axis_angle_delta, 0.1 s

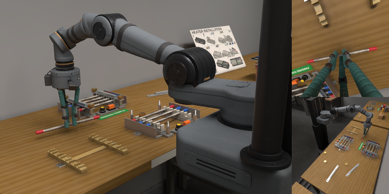R 718 75 38, 0 0 -100, -38 93 0, 19. Base. Camera -301 732 487, 66 -69 -29, -72 -69 -1

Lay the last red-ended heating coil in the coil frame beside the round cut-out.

position: -0.8 -0.9 4.5; rotation: 0.30 0.94 -0.13 0.1; gripper: 0.0
base: 0.0 0.0 0.0
